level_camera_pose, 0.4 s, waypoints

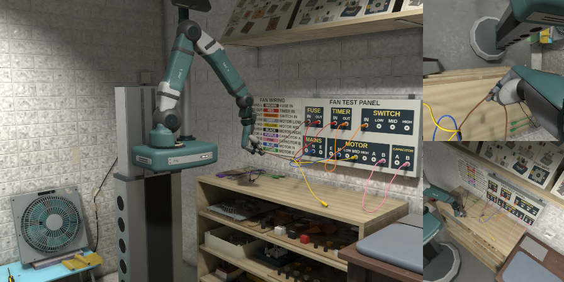R 211 274 1596, 73 68 -2, -68 72 15, 0, tips 9 51 121, 19 39 121, 6 45 63. Base. Camera 457, 0 14 99, 100 1 0
R553568649573568498432572515000t500500500i500500500m500500500 B500500500

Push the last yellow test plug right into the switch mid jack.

R558573648575566497435574517000t509521490i503484489m500499500
